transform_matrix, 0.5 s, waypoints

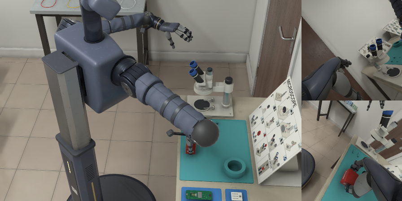R 289 -308 818, 0 0 -100, 75 66 0, 38, tips 15 20 124, 23 73 125, 6 73 125, -10 40 62, -21 39 56. L 629 108 1019, 22 -61 -76, -19 74 -65, 96, tips 15 12 123, 21 -106 124, 4 -106 125, -13 -107 122, -28 -104 102. Base. Camera -678 -1184 2255, 48 57 -66, 75 -66 -3
right matrix: -0.659 0.752 0.002 0.289 0.752 0.659 -0.001 -0.308 -0.001 0.001 -1.000 0.818; gripper: 0.038; thumb: 0.015 0.020 0.124; index: 0.023 0.073 0.125; middle: 0.006 0.073 0.125; ring: -0.010 0.040 0.062; little: -0.021 0.039 0.056
left matrix: -0.956 -0.195 0.221 0.629 -0.291 0.738 -0.608 0.108 -0.045 -0.646 -0.762 1.019; gripper: 0.096; thumb: 0.015 0.012 0.123; index: 0.021 -0.106 0.124; middle: 0.004 -0.106 0.125; ring: -0.013 -0.107 0.122; little: -0.028 -0.104 0.102
base: 0.000 0.000 0.000

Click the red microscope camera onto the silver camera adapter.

right matrix: -0.659 0.752 0.002 0.295 0.752 0.659 0.000 -0.305 -0.001 0.001 -1.000 0.836; gripper: 0.023; thumb: 0.019 0.062 0.107; index: 0.021 0.051 0.119; middle: 0.005 0.052 0.118; ring: -0.010 0.041 0.058; little: -0.021 0.039 0.053
